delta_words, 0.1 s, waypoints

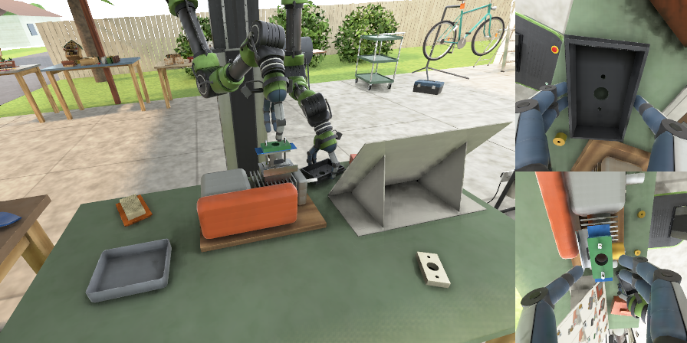R 33 270 658, 0 100 0, -21 0 98, 50, tips 0 -34 145, 12 33 146, -12 33 147. L 215 498 818, -1 100 1, 53 1 -85, 89, tips 0 53 146, 12 -52 147, -12 -53 147. Base. Camera 532, -3 52 86, 100 6 0

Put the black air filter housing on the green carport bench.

R down 16 away 1i500500500m500500500 L left 1 down 7 near 1 tipaway 0 close 15t500483500i500515500m500515500 B500500500
